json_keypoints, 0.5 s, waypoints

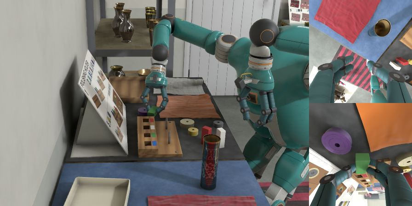R 491 -223 47, 38 37 -85, -72 70 -1, 22, tips 0 -17 145, 12 23 146, -12 21 147. L 518 320 225, 0 0 -100, 0 -100 0, 31, tips 0 25 145, 12 -24 147, -12 -24 147. Base. Camera 1267 964 661, -51 -77 -38, -84 55 1
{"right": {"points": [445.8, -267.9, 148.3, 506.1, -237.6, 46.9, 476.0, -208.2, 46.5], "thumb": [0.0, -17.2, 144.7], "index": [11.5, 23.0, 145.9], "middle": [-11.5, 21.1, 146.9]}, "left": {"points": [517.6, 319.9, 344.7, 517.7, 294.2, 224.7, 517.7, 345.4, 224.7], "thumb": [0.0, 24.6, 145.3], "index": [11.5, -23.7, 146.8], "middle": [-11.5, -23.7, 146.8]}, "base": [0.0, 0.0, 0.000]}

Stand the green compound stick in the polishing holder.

{"right": {"points": [466.0, -255.9, 182.9, 509.8, -221.0, 75.8, 488.0, -204.5, 75.8], "thumb": [0.0, 13.7, 126.8], "index": [11.5, -2.8, 136.0], "middle": [-11.5, -6.8, 134.9]}, "left": {"points": [517.5, 319.9, 344.5, 517.6, 294.1, 224.5, 517.6, 345.7, 224.5], "thumb": [0.0, 25.2, 145.6], "index": [11.5, -24.1, 146.9], "middle": [-11.5, -24.1, 146.9]}, "base": [0.0, 0.1, 0.000]}
